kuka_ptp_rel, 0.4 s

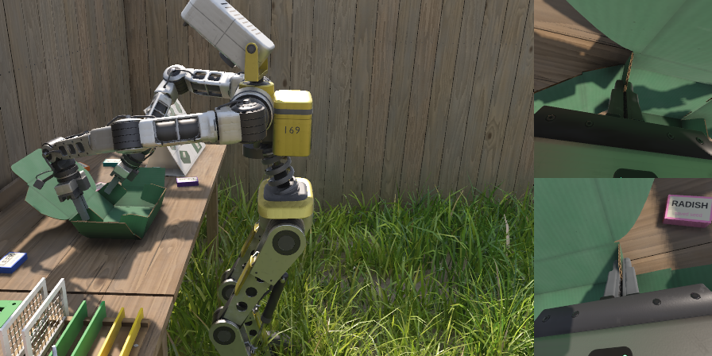R joints 95 19 -128 98 -136 55 -75, 537 -86 844, 61 -1 -79, -1 -100 0, 2. L joints 85 12 -109 43 110 -88 28, 531 144 852, -29 1 -96, -1 -100 0, 2. Torso joints 410. Base. Camera -32 1484 1483, 2 -94 -35, -100 -3 2

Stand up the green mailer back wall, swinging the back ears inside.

R: PTP_REL {A1 0.18, A2 1.70, A3 -0.31, A4 3.65, A5 -1.51, A6 1.38, A7 1.62}
R: GRIP(42.9)
L: PTP_REL {A1 1.11, A2 2.96, A3 -0.23, A4 6.57, A5 -1.31, A6 3.09, A7 3.34}
L: GRIP(0.0)
